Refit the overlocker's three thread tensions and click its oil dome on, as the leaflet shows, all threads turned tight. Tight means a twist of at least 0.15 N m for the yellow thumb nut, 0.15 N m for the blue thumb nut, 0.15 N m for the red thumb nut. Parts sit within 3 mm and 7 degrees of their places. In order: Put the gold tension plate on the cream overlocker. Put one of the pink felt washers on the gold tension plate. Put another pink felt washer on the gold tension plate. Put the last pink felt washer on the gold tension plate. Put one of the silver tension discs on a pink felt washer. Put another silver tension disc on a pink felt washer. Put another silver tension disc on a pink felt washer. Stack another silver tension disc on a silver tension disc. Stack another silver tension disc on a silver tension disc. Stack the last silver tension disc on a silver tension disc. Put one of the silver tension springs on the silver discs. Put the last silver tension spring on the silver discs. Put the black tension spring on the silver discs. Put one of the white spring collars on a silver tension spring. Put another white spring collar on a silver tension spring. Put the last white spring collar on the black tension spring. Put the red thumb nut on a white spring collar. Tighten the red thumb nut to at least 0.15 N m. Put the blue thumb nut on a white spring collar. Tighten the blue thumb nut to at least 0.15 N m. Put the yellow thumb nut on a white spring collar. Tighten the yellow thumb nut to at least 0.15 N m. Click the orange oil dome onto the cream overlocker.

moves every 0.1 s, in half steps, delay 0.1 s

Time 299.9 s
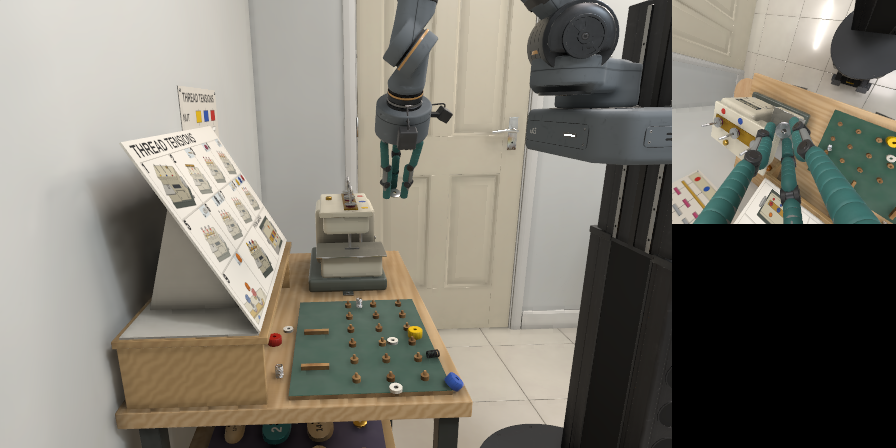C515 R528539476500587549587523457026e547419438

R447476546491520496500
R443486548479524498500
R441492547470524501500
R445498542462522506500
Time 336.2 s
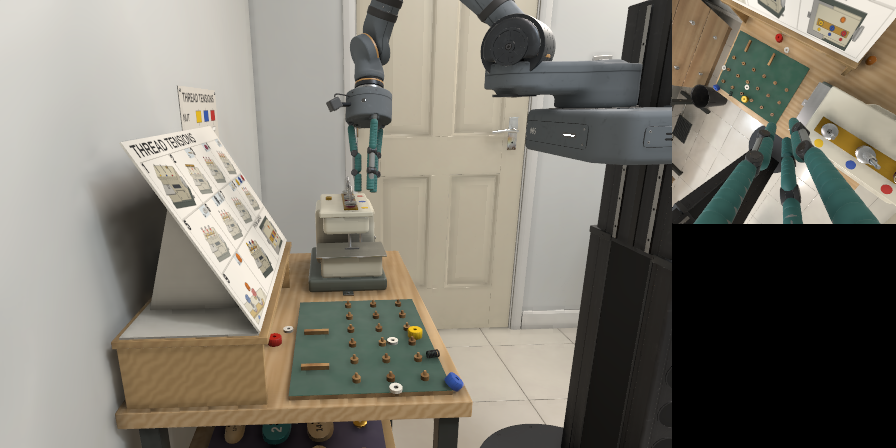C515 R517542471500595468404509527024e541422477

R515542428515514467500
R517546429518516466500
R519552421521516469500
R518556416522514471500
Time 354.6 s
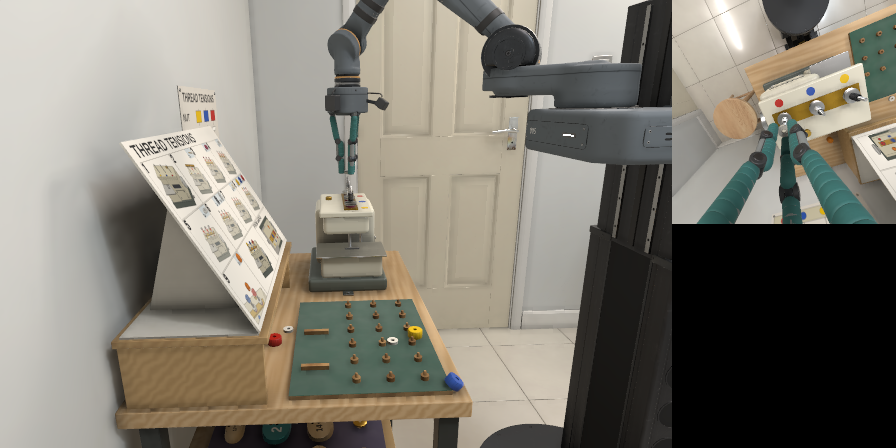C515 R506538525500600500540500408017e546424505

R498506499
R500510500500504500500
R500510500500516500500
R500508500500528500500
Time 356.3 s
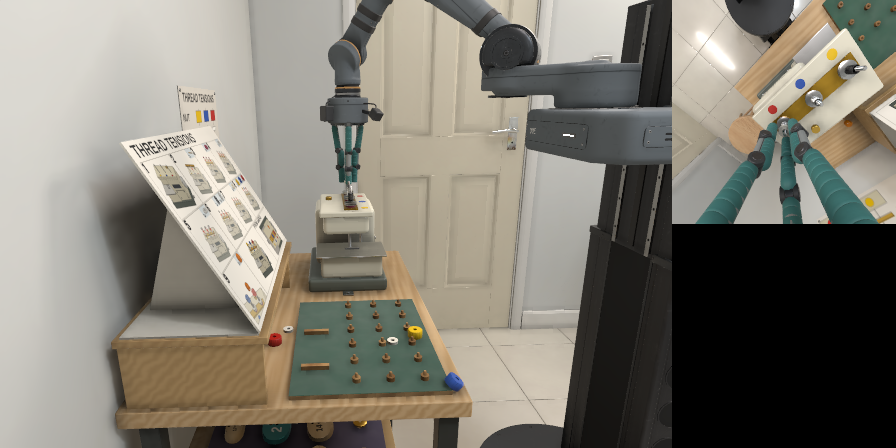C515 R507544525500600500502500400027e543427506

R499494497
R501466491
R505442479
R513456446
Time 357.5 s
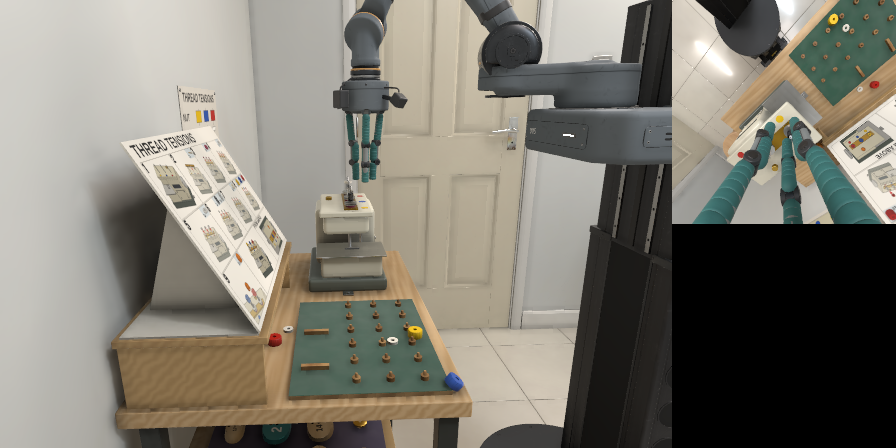C515 R516537483499600501500501400028e549413476

R521520401
R517534403498502499500
R513546410498504499500
R509560415
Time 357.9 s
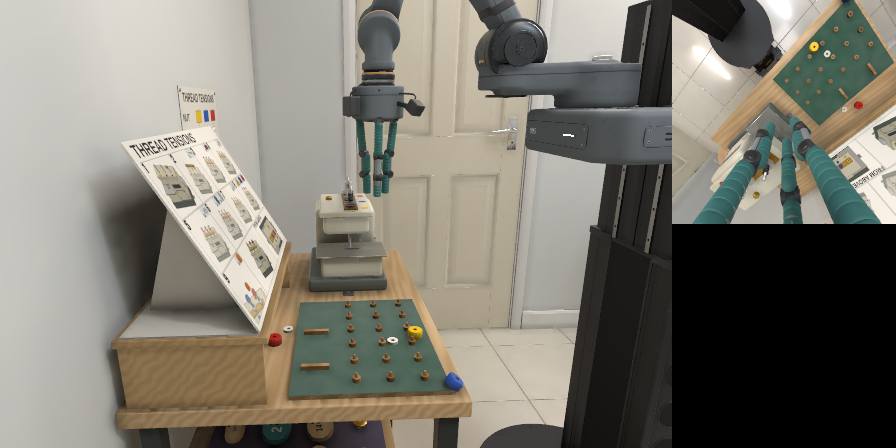C515 R520543462500600501498501400028e543415461

R505568421
R504570423500502500500
R503572425
R503572425499502502500
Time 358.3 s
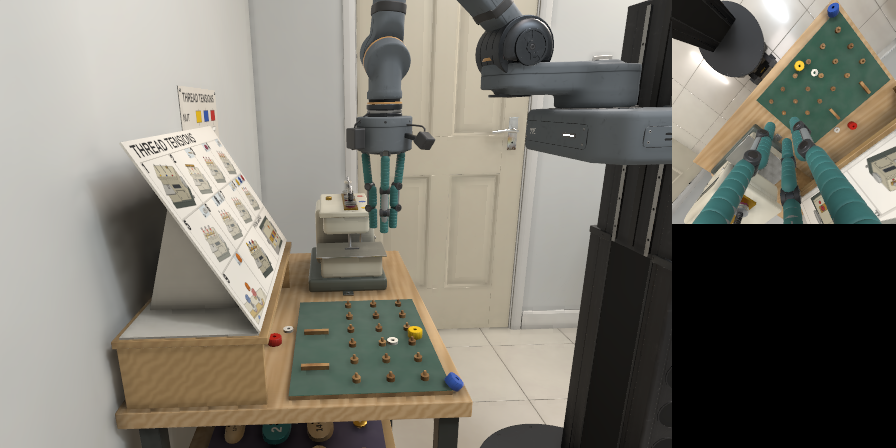C515 R522558444501600500496500400028e530427445

R503572425499502502500
R501572423499502502500
R502570426
R502564436499502502500
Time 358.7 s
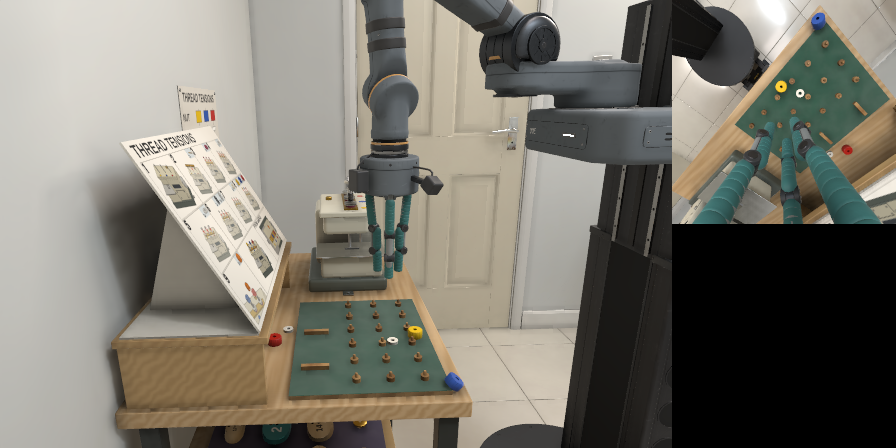C515 R522574428500600501494501400028e524442427

R503556446
R501544467
R500534483
R499524494
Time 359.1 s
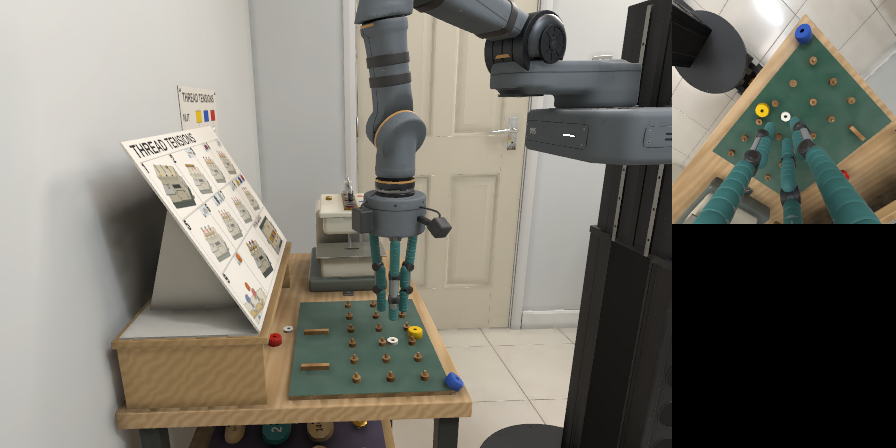C515 R523585418500600501493501400028e522453418

R500516500
R498508499
hold
R500500500
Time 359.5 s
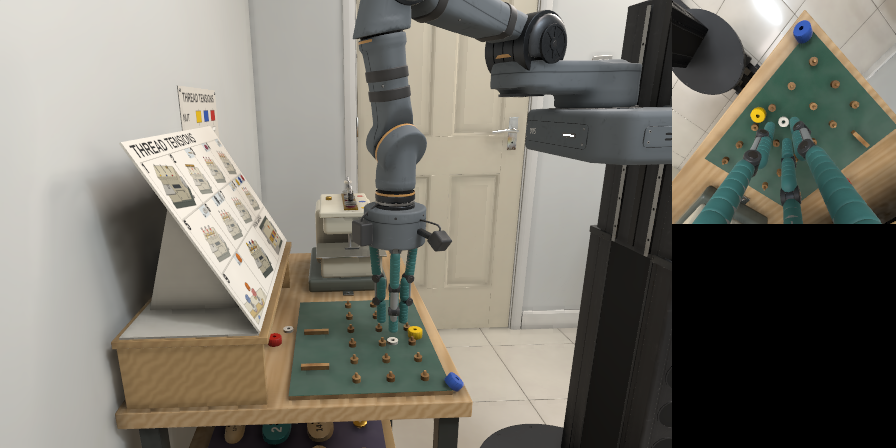C515 R523588417500600500493500400028e521455417

hold
hold
R502516501
R500530500499500497500
R500534500
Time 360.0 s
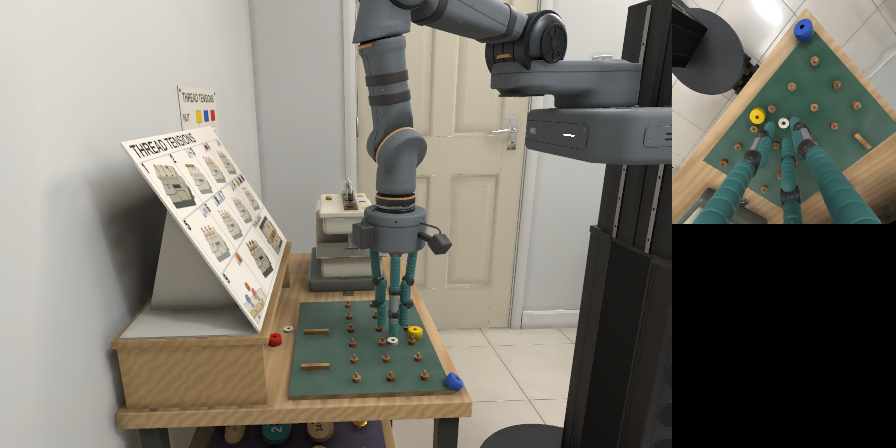C515 R523592418501600500493500400028e520458417

R500530500
R500524500
R500516500
R498508499
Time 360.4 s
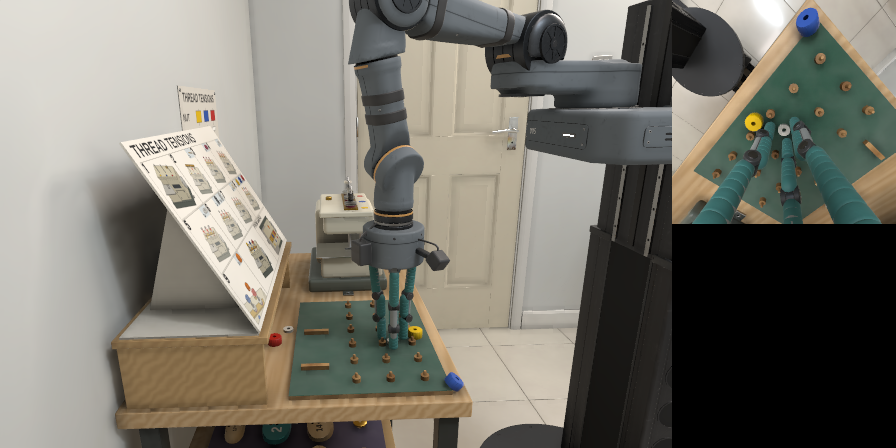C515 R523597418501600500493500400027e519463417

hold
R500504500
R500504500500500500482
hold
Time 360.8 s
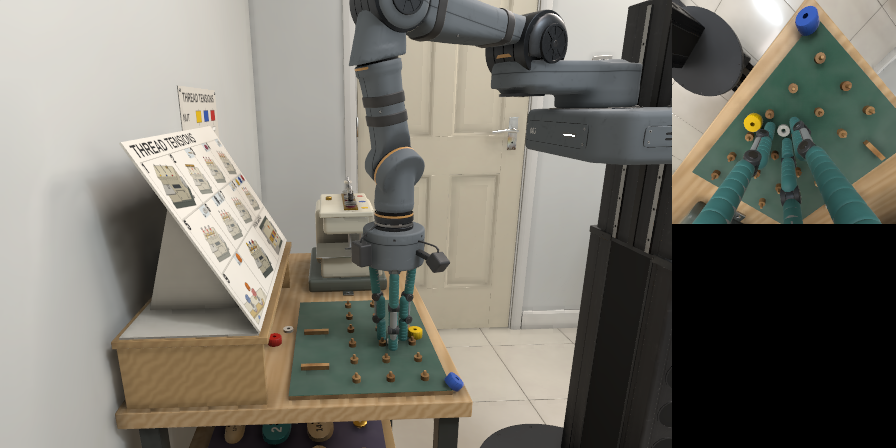C515 R523597418501600500493500400027e519464417

hold
hold
hold
hold
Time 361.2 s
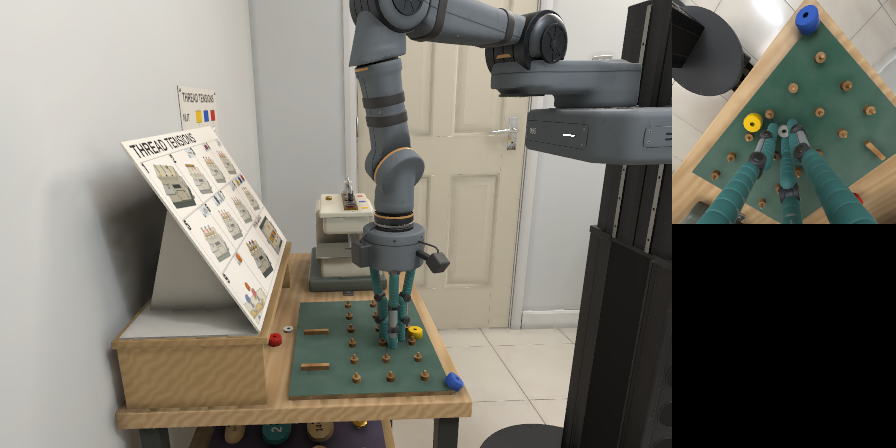C515 R523597418501600500493500400018e519464417

hold
hold
hold
hold
R500488500
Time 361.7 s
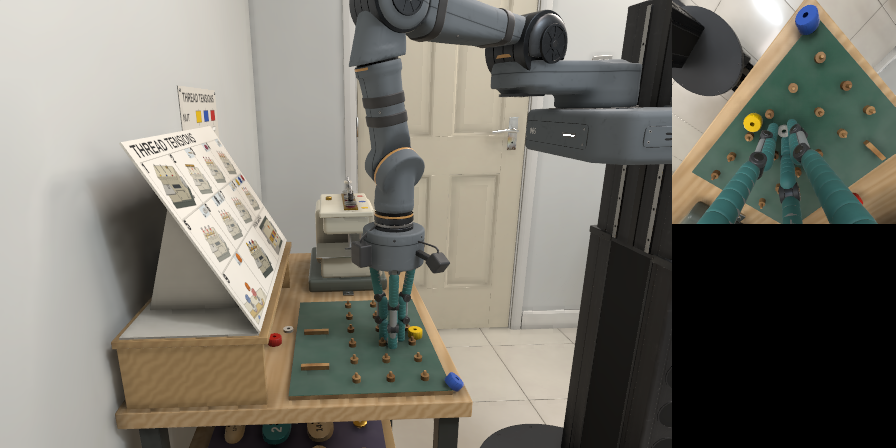C515 R523597418501600500493500400017e519464417

R501470503
R497444515500498500500
R496424531
R492420558501496498500
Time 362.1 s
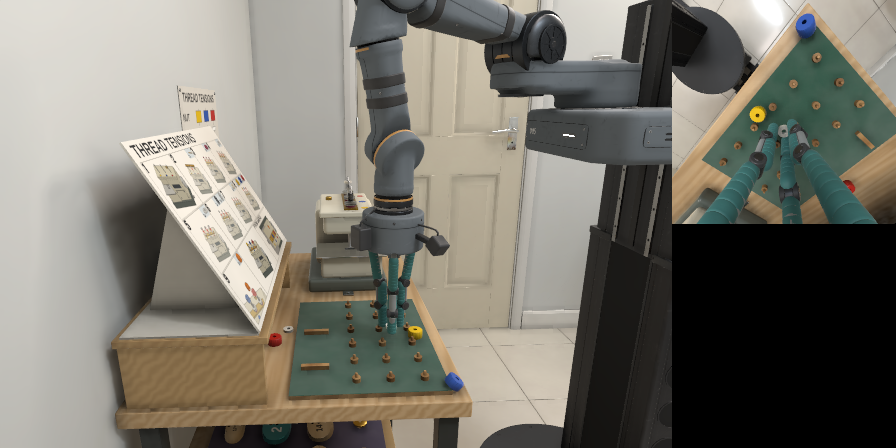C515 R522586421500600500494500400017e521453421

R488424579501494498500
R485428586501494498500
R485428586500494500500
R485430586500492500500
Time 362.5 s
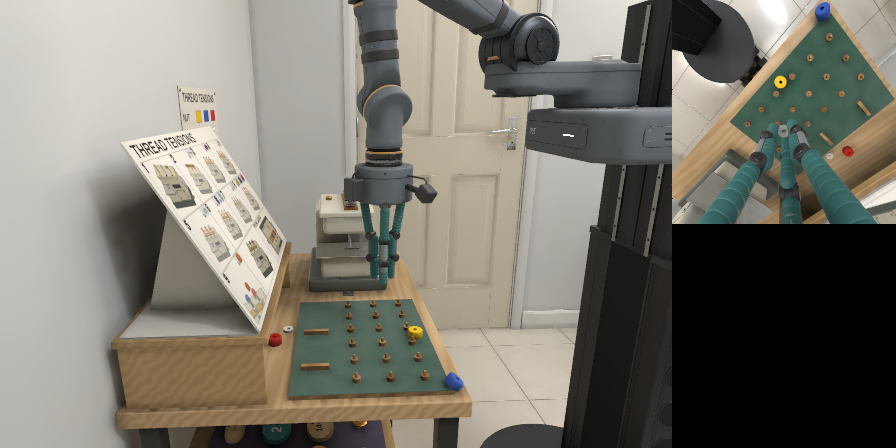C515 R519570438500600500499500400017e524437440

R485428586501492498500e540438595
R485428586501494498500e549440591
R485428586500494500500
R485430586500492500500
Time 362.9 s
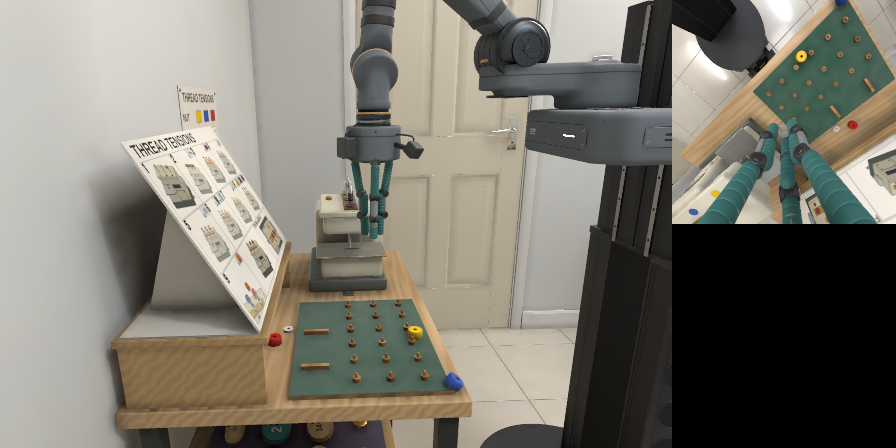C515 R516554456500600499504499400017e534423459

R484430588501492498500
R482438594501492498500
R480450600501494498500
R480464605501494498500
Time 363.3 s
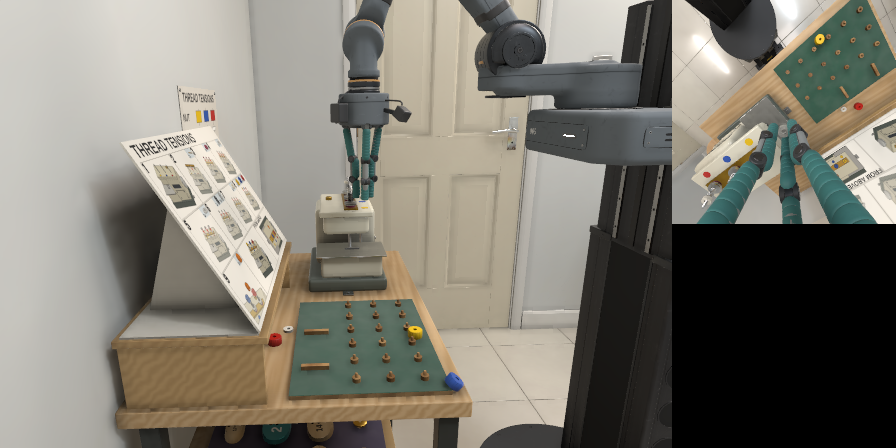C515 R512541476500600499510499400017e544416475

R479476609502494501500
R480486612502494501500
R480490607502494501500
R484494588
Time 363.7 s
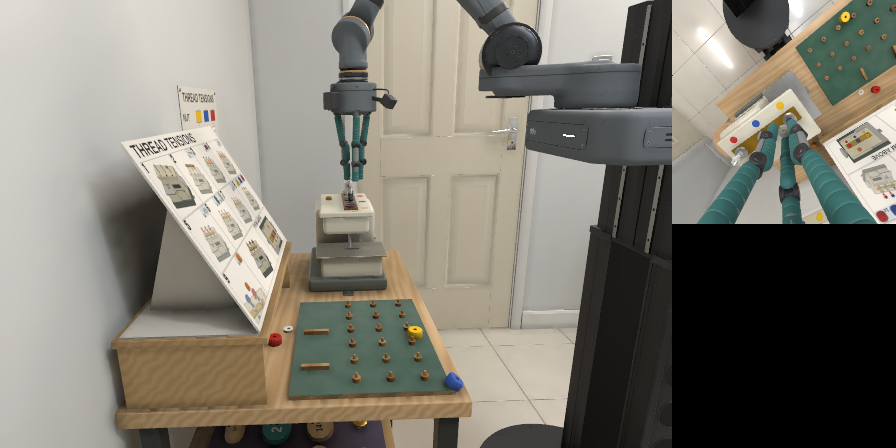C515 R508537499500600499515499401017e546418489

R489500560502498501500
R494506530
R497508512
R498508503
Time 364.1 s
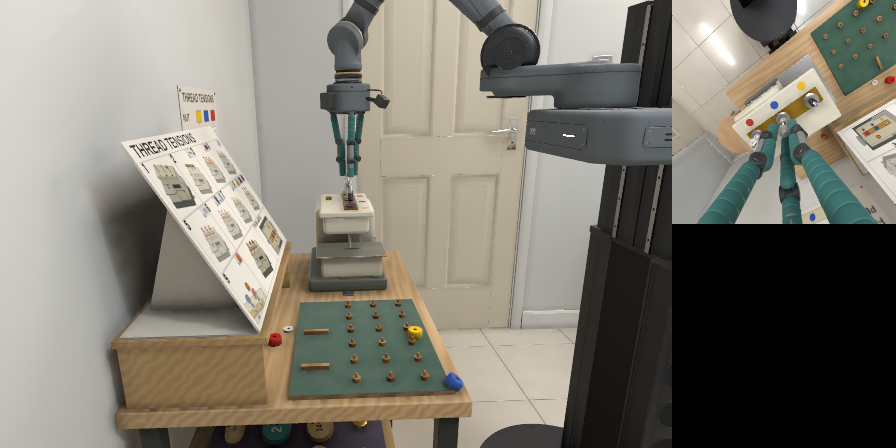C515 R506538508500600500516500401017e545420495

hold
hold
R500500500500498500500
hold
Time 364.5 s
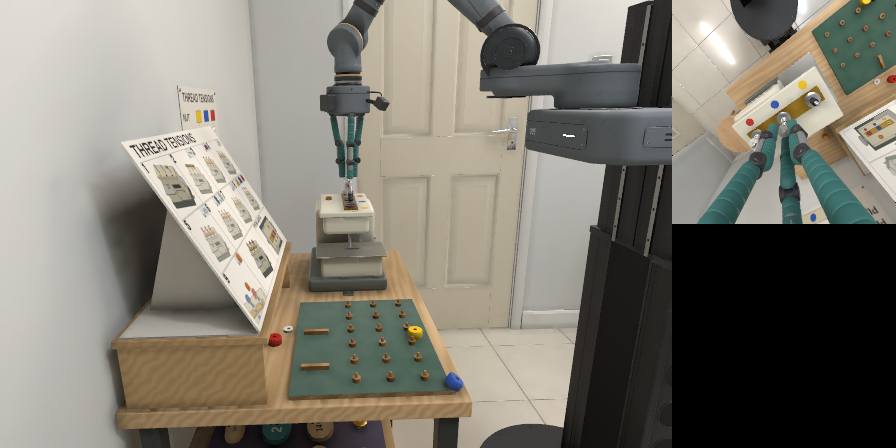C515 R506538508500600500516500401017e545420495

hold
R500506500500502500500
R501510498500504500500
R501510498500514500500
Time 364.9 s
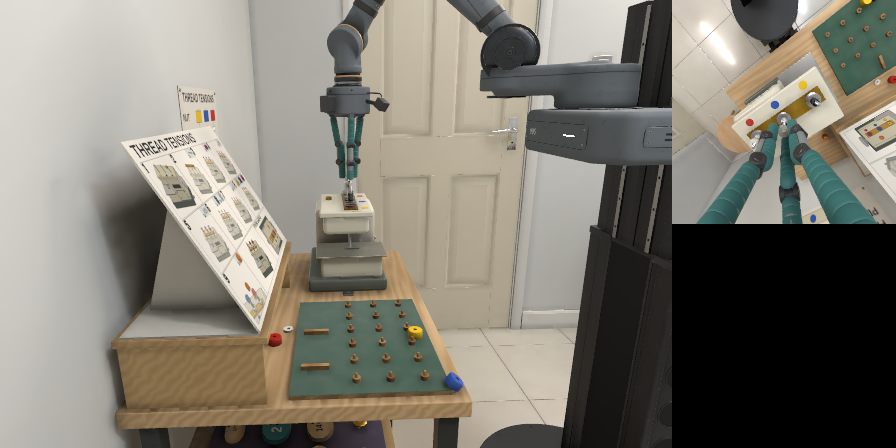C515 R507539508500600500515500401017e544421495

R500508500500526500500
R500508500500534500500
R500508500500534500500
R500508500500534500500
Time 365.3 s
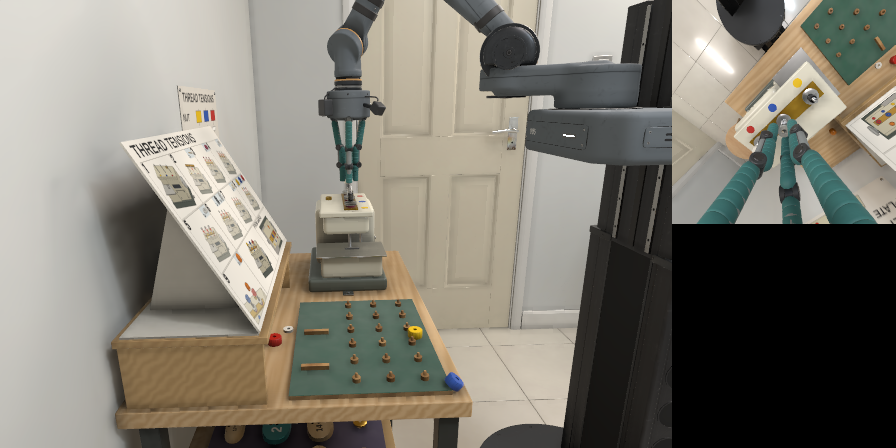C515 R507541508500600500493500400017e543422495

R500506500500530500500
R500504500500518500500
R500500500500506500500
R500500500
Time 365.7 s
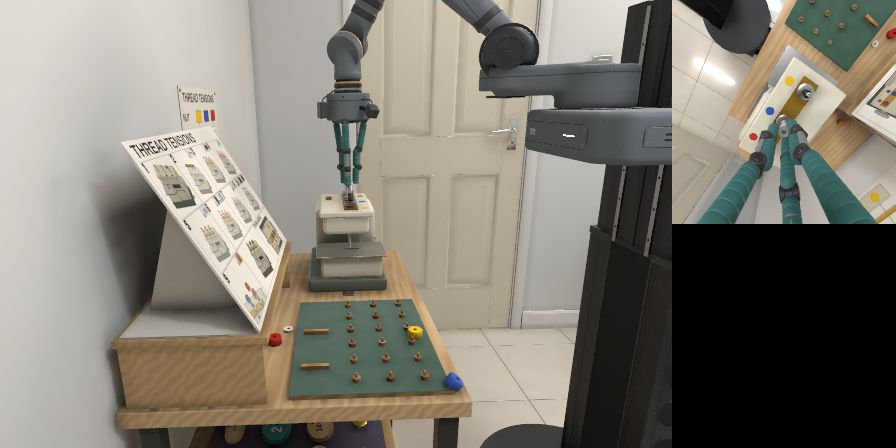C515 R507542508500600500478500402017e542422495

hold
hold
R500508500
R500516500
R500512500
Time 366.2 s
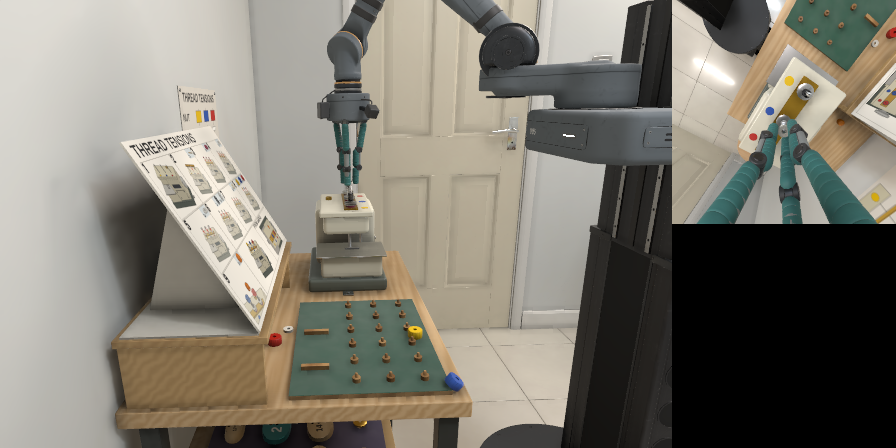C515 R507543508500600500478500402017e541423495

hold
hold
R501500498500502500510
hold
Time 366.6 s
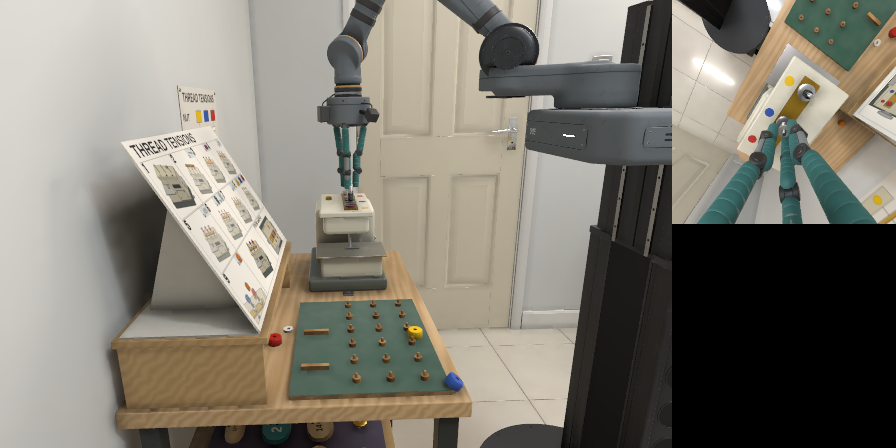C515 R507544508500600500478500402018e541423495

R500500500500500500500
hold
R500496500
R498472492
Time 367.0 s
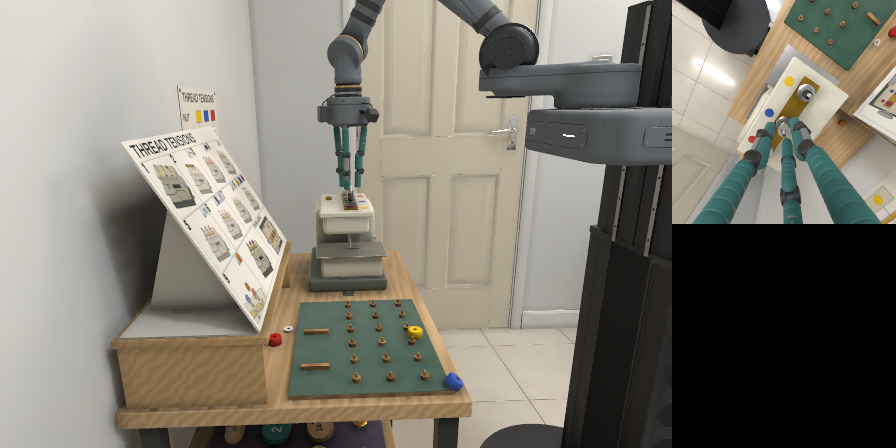C515 R507544508500600500478500402028e541423495

R494448477501496503505
R488460443500490510500
R483490414500484517500
R479506396500480522500
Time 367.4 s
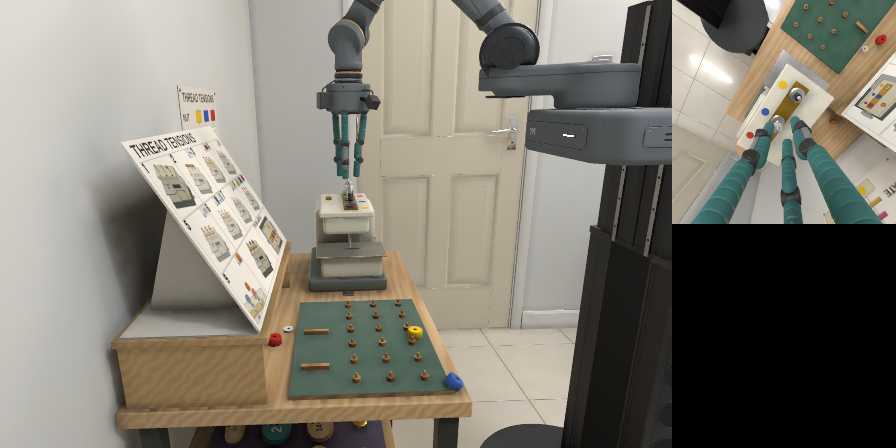C515 R505537499495600500483499402033e546417487

R476508392502478523500
R475512391503476521500
R476522392502476518500
R475538398504476515500
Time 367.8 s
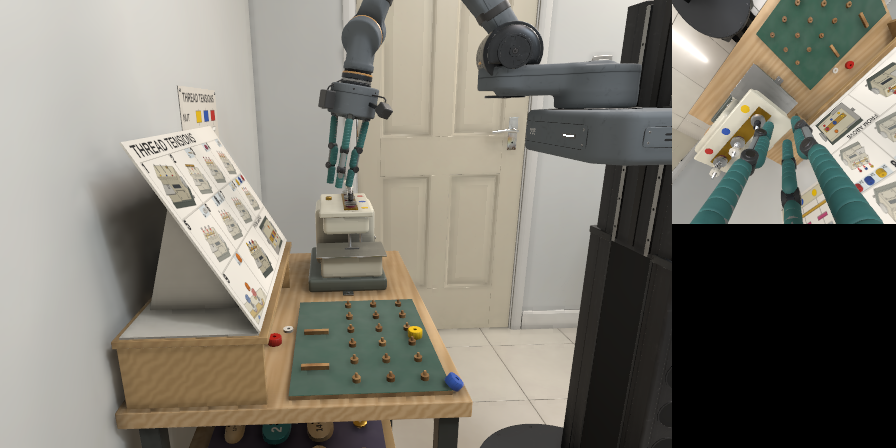C515 R500539476479598500500500400033e544416473

R475552406505476513500
R473562412505478513500
R474570417507478514500
R473574422509478516500
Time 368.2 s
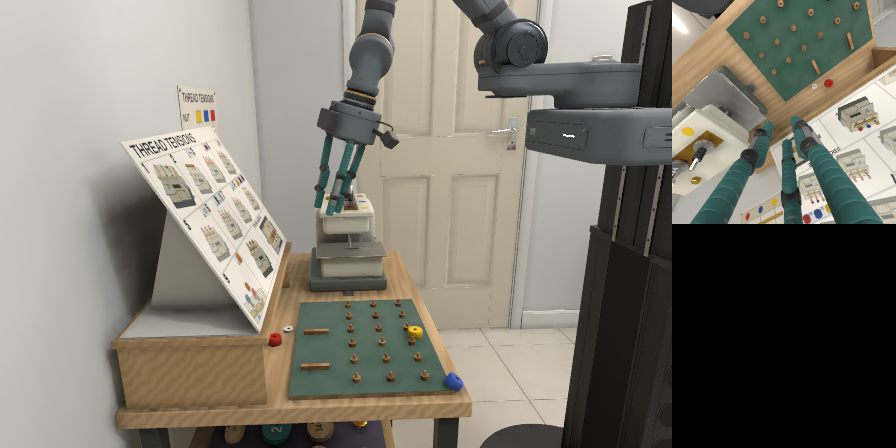C515 R494551456469595500516505401033e531426457

R473576422510476517500
R474570427513474521500
R476566435513474523500
R478574451512474525500
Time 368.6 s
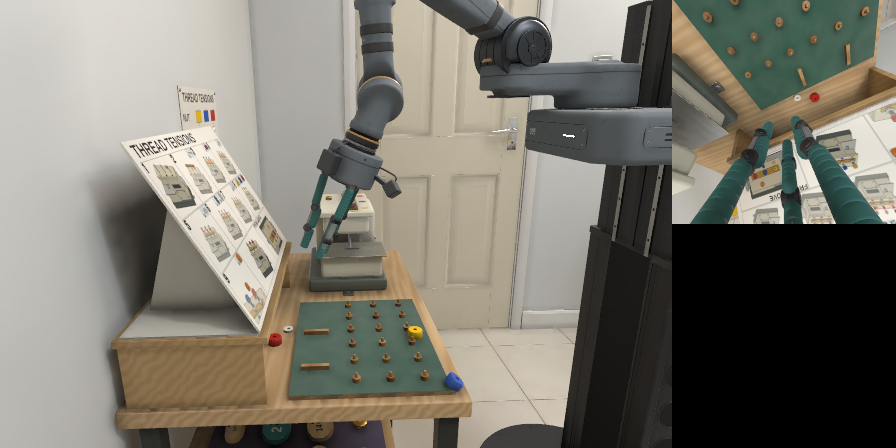C515 R489567440457590501533516407033e521444438

R475582462510472524500
R471576478506482516500
R468560493503494507500
R471548500
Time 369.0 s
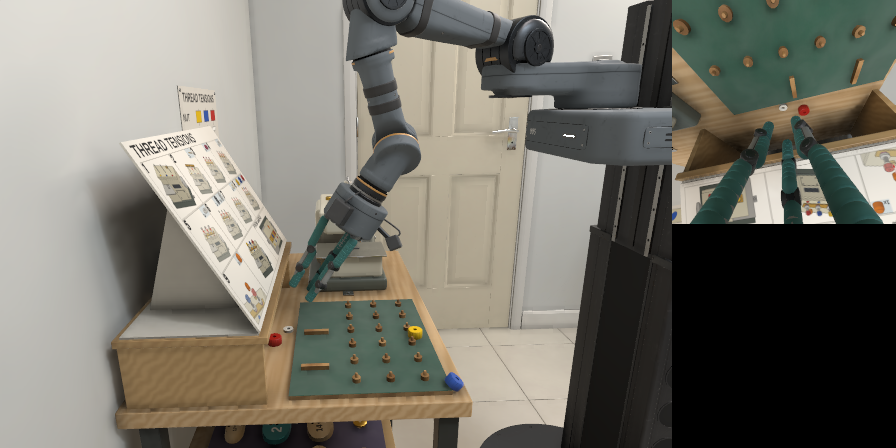C515 R483583433445583499544528414033e516464431

R476540500
R481528499
R487516501
R494506501
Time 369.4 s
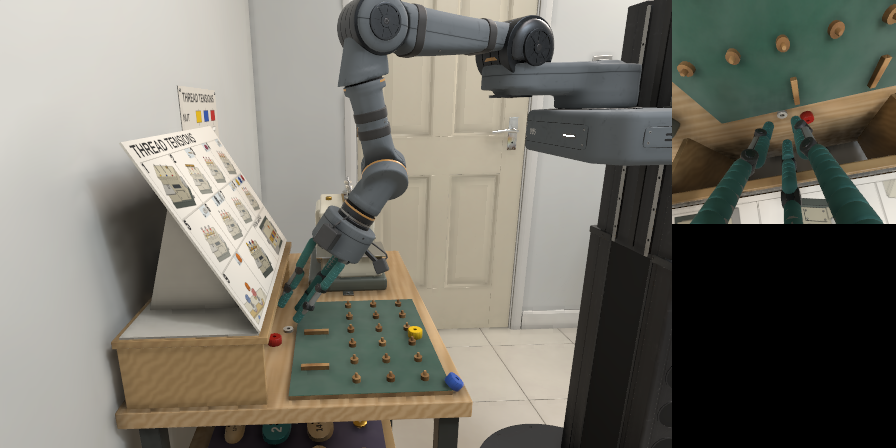C515 R478591433445583499543528414033e515470432

R499502502
hold
hold
hold
R492512502500498500500
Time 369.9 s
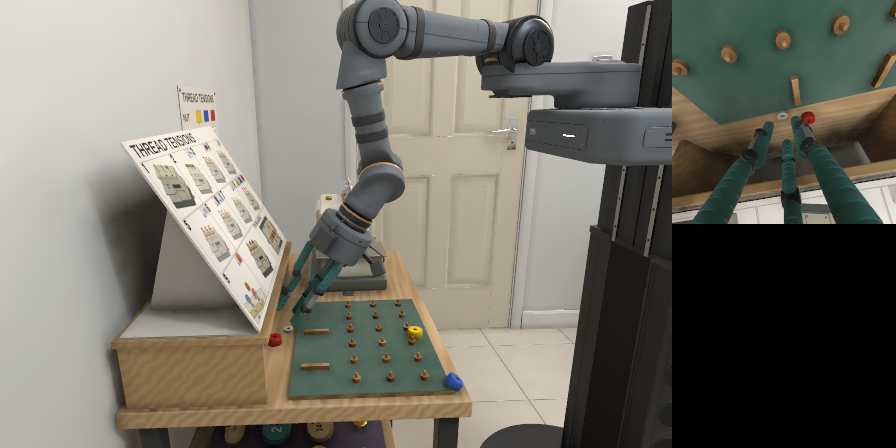C515 R478591433445583499543528414033e514470433

R483524500
R483524500500498500500
R487520498
R494516498
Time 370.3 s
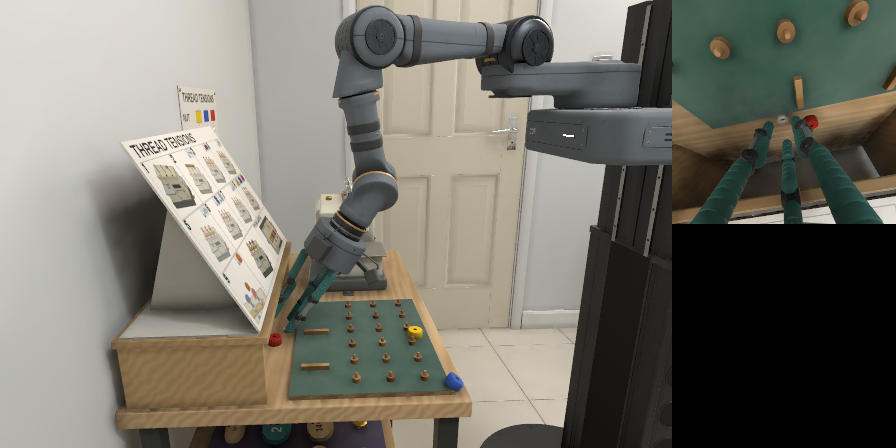C515 R475596433445583498545528415033e514475434

R498514499
hold
R500510500498500499490
R500510500498500499490
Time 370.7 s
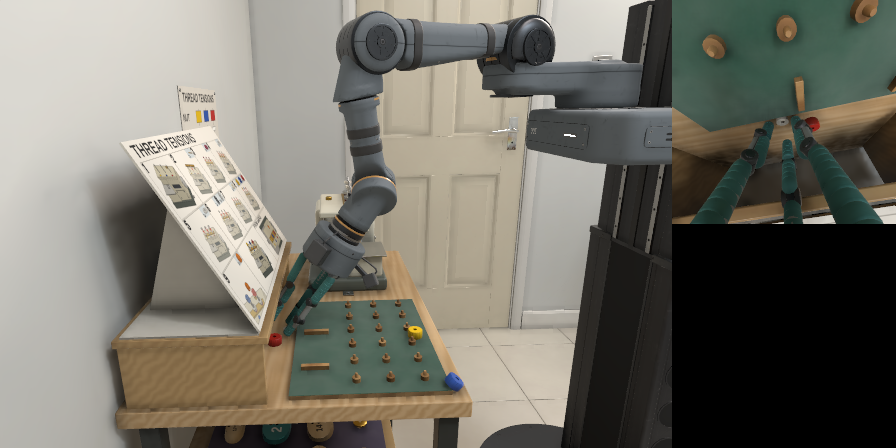C515 R474597433444583498545528415032e514476435

R500510500500500500490
R498508496500498500492
hold
R498506496
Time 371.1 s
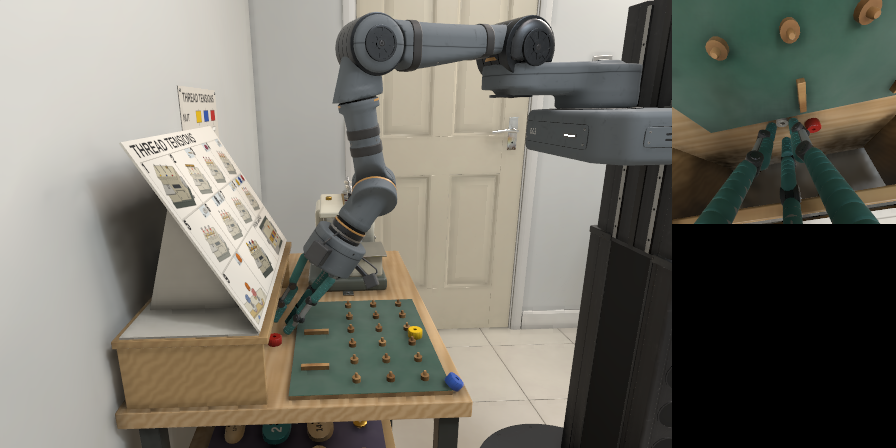C515 R475597433444583498545528415023e513477435

R498506496498500499496
hold
hold
hold
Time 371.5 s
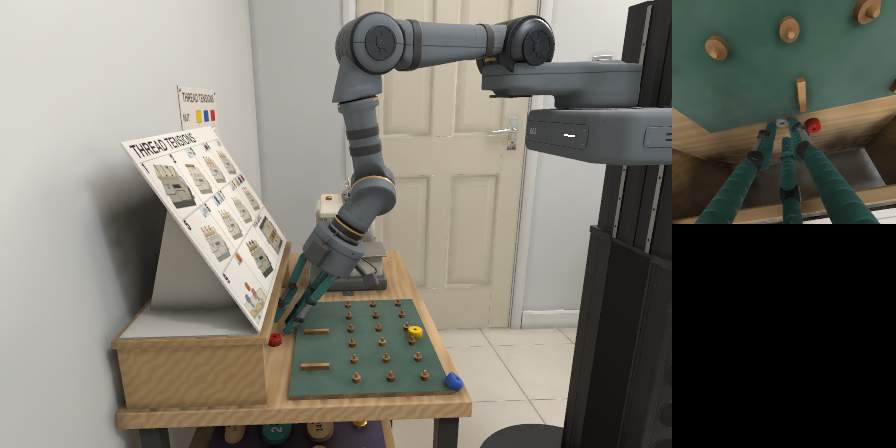C515 R475597433445583498545528415023e513476435

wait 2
R509486497
R523462498
R538440501
R547434505
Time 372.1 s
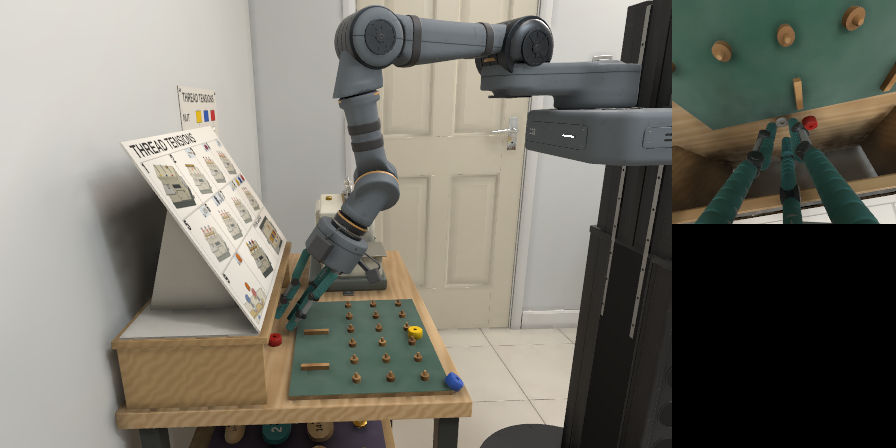C515 R478592433445583497545527415023e514469434

R555454523e502466501
R557486541502500501500e493500514
R551518554e485542533
R543538558
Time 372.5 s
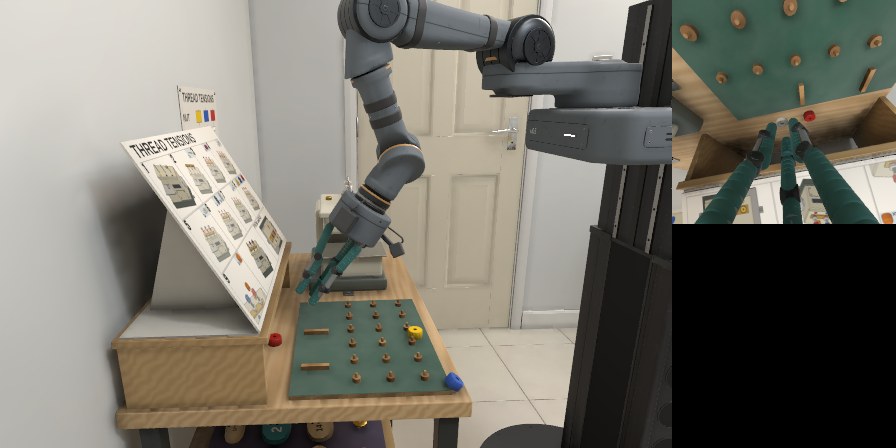C515 R489585439444583497545528415023e513468437

R528544541
R514542519
R504532505
R502522501
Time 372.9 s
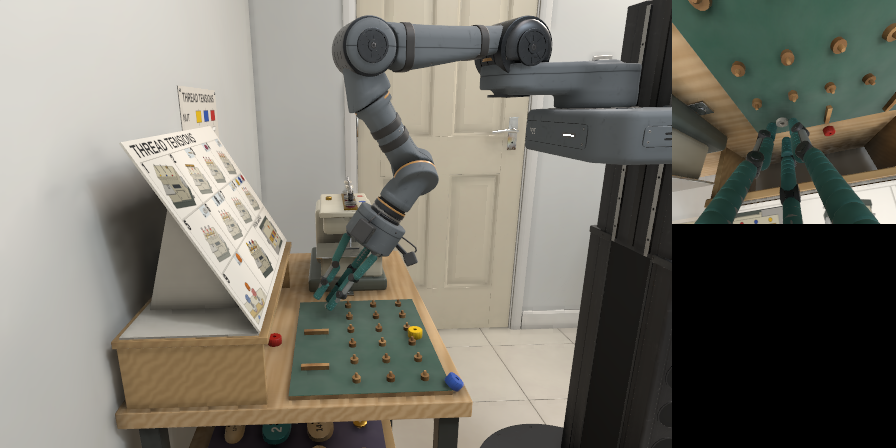C515 R494594446444583498545528415023e512479442

hold
hold
hold
R500502500500500500511
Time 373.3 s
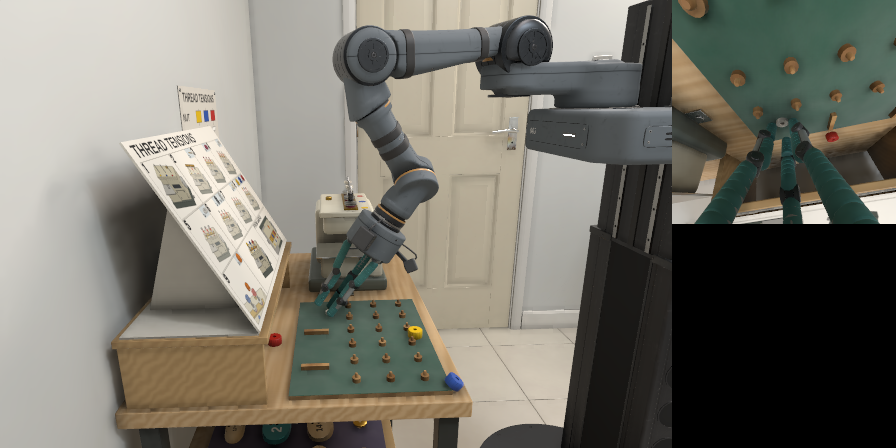C515 R495595446444583498545528415023e512480442

hold
hold
hold
R500500500
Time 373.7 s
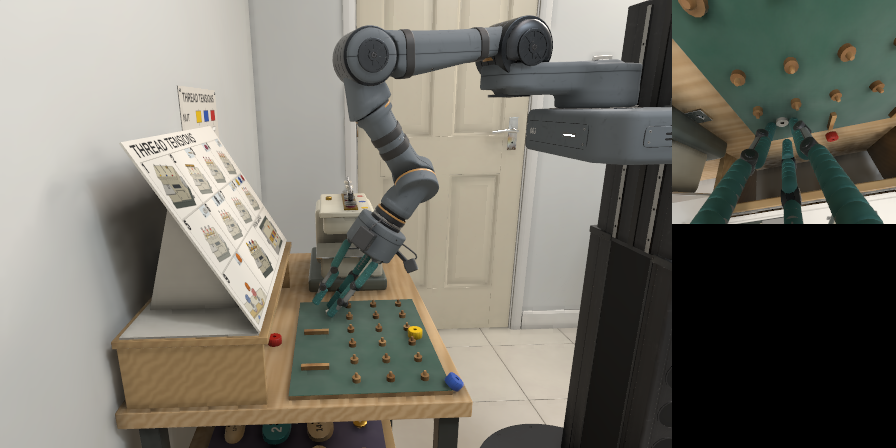C515 R495595446444583498545528415032e512480442

R500488500
R500474500
R500464500499500497500
R500464500500502493495
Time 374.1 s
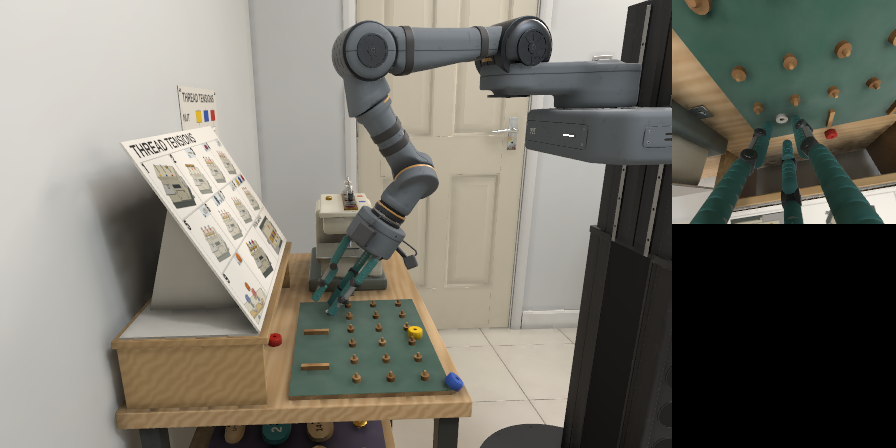C515 R495592446444583498545528415034e512474442

R500476500500504483500
R501490498499504470500
R502496501499506466500
R502496501499506466500
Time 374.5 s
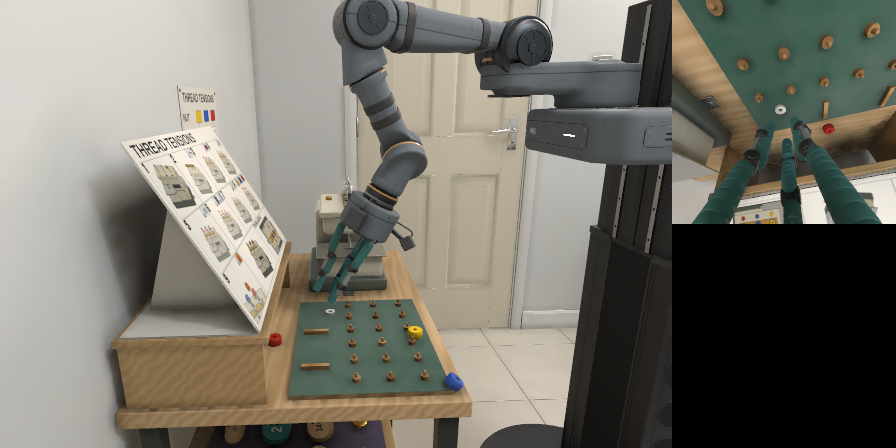C515 R495587446458591499546520414029e513461445

R502496501499506463500
R503496502500504464500
R503498502500504471500
R501500498498504477500
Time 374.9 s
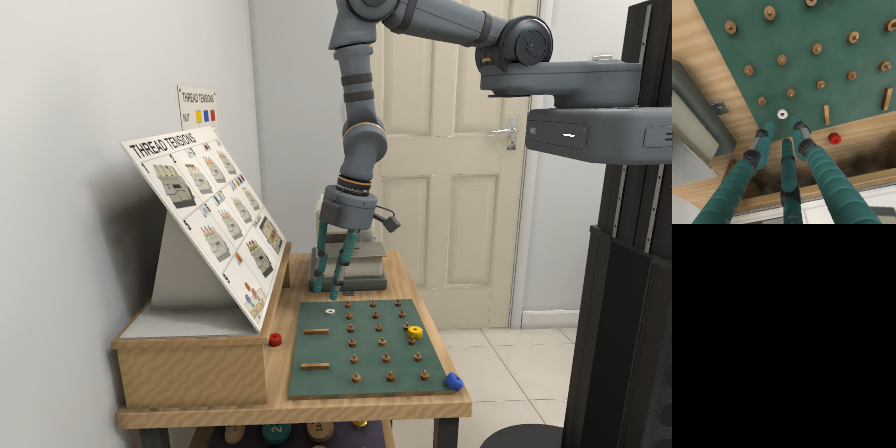C515 R495586446482598500547508412029e514454448

R499500494498504482500
R501500498500504483500e497504493
R503504502501504484500
R504508501502502487500
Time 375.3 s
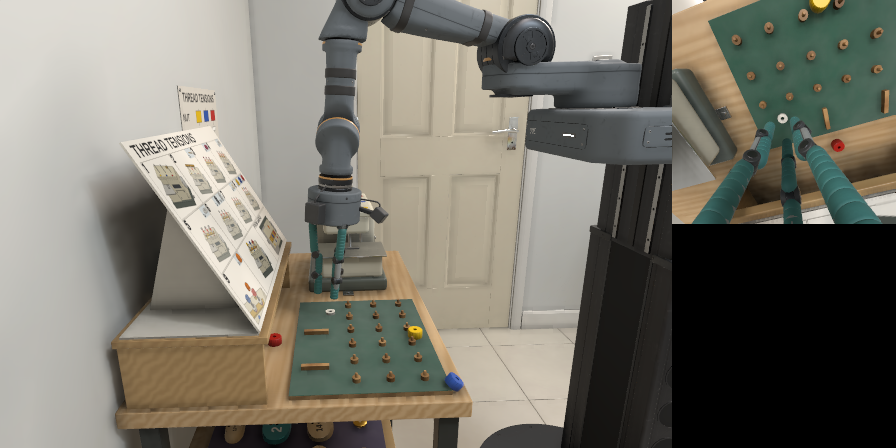C515 R495586446496600499545501411029e513455448

R502512504
R499510504
R500506500
hold
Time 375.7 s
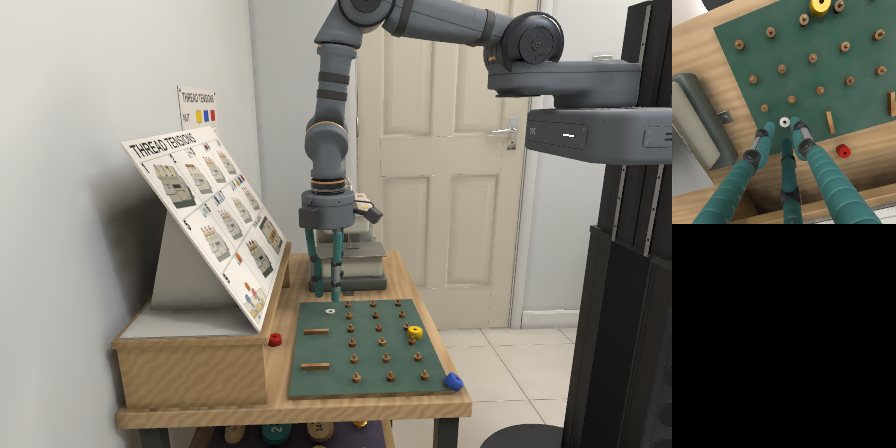C515 R495588447500600500544500410029e512457448

R501502498
hold
hold
hold
